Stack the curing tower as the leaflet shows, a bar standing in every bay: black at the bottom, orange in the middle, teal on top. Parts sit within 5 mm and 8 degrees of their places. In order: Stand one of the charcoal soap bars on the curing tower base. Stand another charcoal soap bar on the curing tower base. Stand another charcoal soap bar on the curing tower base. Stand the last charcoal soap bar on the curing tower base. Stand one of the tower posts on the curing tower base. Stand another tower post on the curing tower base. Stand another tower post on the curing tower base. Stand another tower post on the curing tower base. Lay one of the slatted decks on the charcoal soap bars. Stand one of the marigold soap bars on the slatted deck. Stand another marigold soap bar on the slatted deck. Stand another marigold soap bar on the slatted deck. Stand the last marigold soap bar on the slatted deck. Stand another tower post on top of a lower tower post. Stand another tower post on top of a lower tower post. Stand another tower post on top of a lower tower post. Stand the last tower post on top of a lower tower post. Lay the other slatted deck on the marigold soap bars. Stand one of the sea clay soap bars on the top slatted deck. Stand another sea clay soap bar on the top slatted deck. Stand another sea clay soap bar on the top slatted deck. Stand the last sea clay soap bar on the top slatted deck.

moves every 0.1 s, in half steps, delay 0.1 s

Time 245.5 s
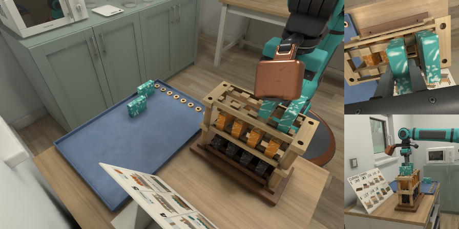C545 R565581344500600500575500434024

R501518502
R501514502500498500514
hold
hold
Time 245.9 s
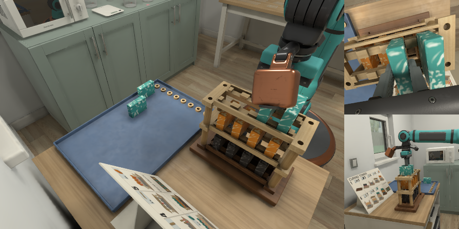C545 R565585344500600500575500434037

hold
R501494502
R501478502
R499458503
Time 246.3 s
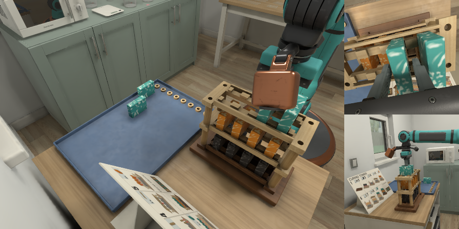C545 R565585344500600500576500435038

R495438508
R484428515500502500503
R457444532
R430472549
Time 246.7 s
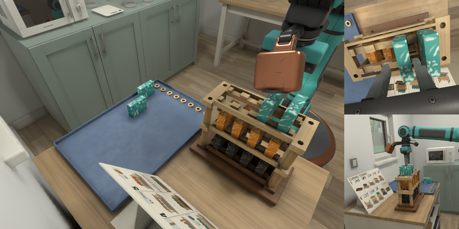C545 R563575345500600500575500434041

R406506564
R395526574
R392540576
R392546576
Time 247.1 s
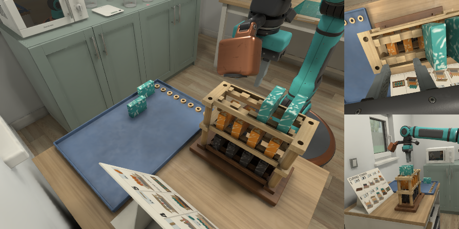C545 R547576355500600500575500434041

R393552575
R393554575
R394558572
R397560573501502502500
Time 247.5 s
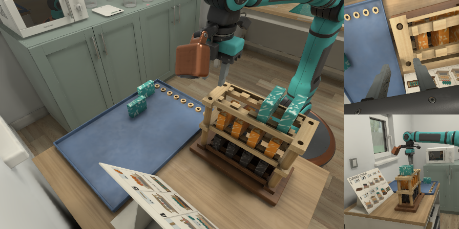C545 R528585368501600500575499434041

R397562570
R398564571
R399564569
R399566569
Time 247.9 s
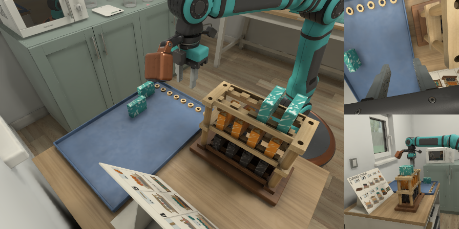C545 R510596380500600500575500433041

R401566568
R402568569
R404570568
R402572567
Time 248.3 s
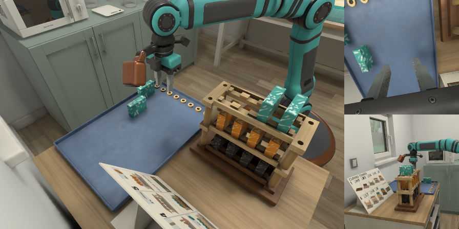C545 R492608392500600500575500433041

R404574565
R406576564
R409576565
R414574559501502502500
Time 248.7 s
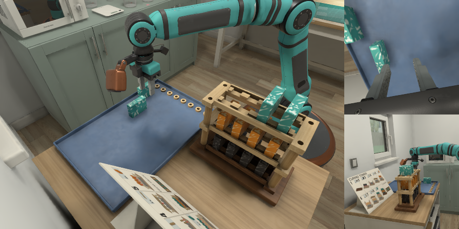C545 R476621403500600500575500433041

R434566545
R455554531
R479530516
hold
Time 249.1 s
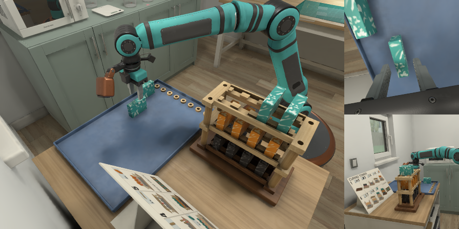C545 R464633410500600500574500433041

hold
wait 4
R503496498
hold
hold
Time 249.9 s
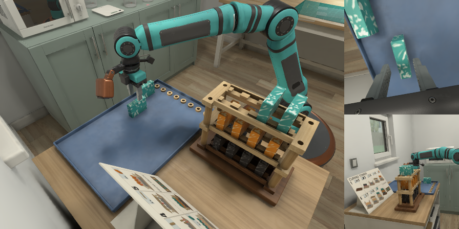C545 R464634411500600500574500433041

hold
R502512499
R502528499
R502548499
R502554499
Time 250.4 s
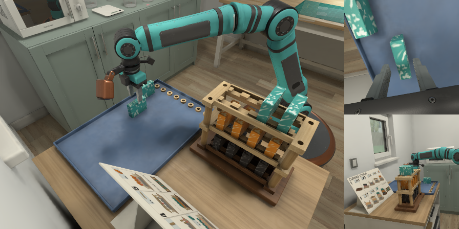C545 R463636410500600500574500433041

R502546499
R503534501
R503516501
R503506501
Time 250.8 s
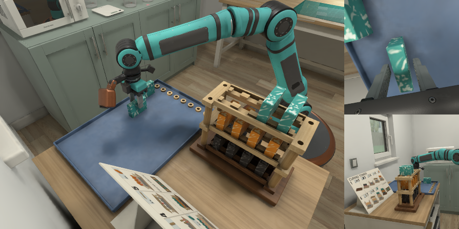C545 R463645410500600500574500433041

hold
R502498499500498500460
R503496501500498500460
R503496501500500500460
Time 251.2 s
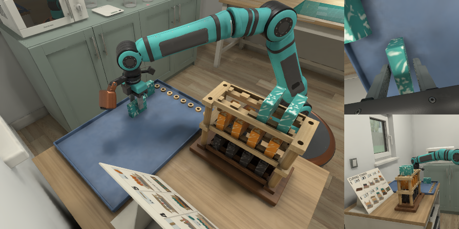C545 R463646410500600500574500433040

hold
R503494501
R502478499
R503458498
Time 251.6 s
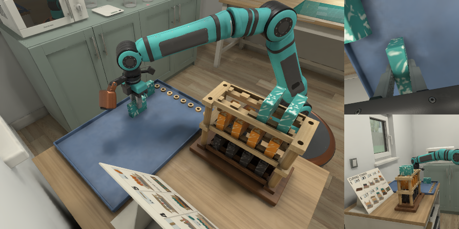C545 R463646410500600500574500433024

R508424497
R515396493
R530380483
R546380471
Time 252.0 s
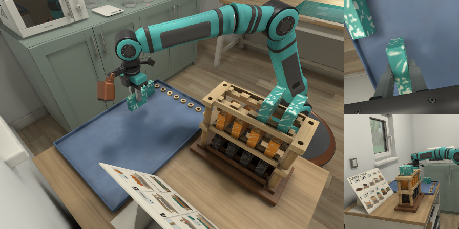C545 R464633410500600500574500433024

R564388459
R574394453
R584402449
R587408447
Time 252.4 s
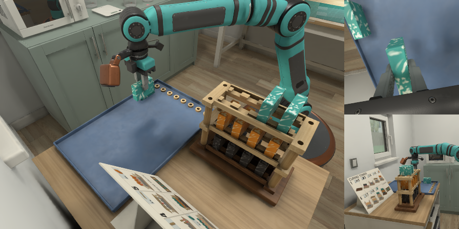C545 R475615403500600500574501433024

R592414444
R593418441499498498500
R596424439
R598426438
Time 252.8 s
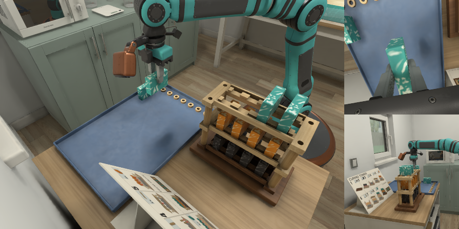C545 R490600393500600500575500433024

R601430438
R602432437
R604436436
R605440434498500501500
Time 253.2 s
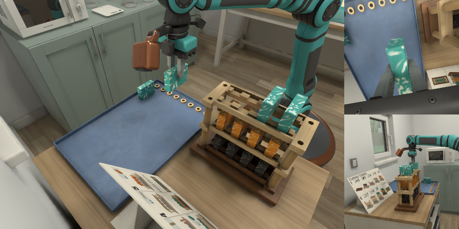C545 R507589383500600500575500434024

R606442433
R608446431
R609450433500498500500
R609456433
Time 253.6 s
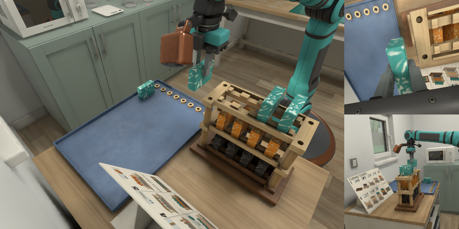C545 R524580371499600500575500434024

R611464432
R610472430
R607488434
R596504442
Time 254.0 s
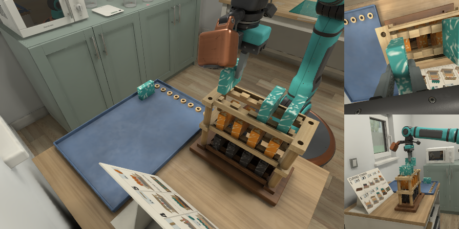C545 R543574359499600500575501434024

R570522458
R543532475
R519526488
hold
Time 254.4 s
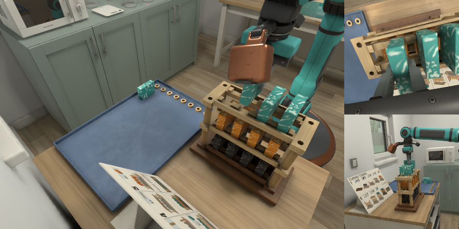C545 R554578352500600500575501434024

R503500501
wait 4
R501498502
hold
hold
R499506503
R499516503
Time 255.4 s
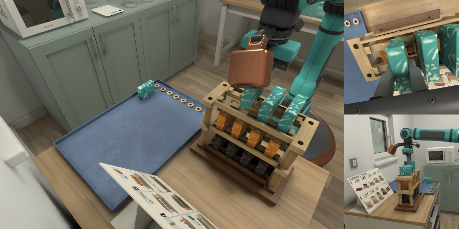C545 R555580352500600500575500434024

R499522503
R501522502
R504518502
R503512501500500500514
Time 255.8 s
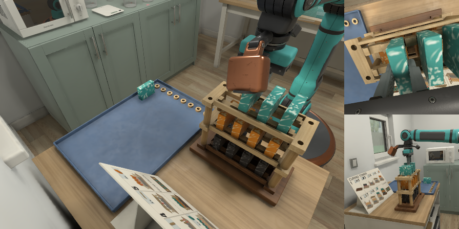C545 R554583352500600500575500434024

R501506502
R501502502
hold
R503494501
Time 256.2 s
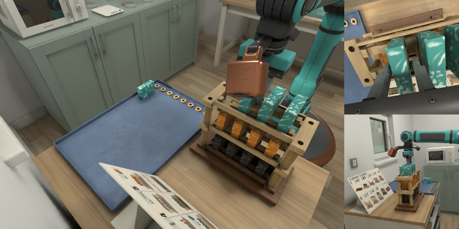C545 R554585352500600500575500434038

R503478501
R501458502
R495438508
R486428519500500500503
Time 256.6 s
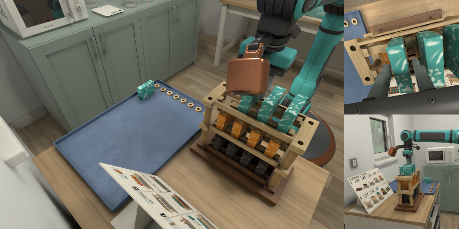C545 R555583352500600500575500434038

R465444541
R442472565
R421506585
R412526593
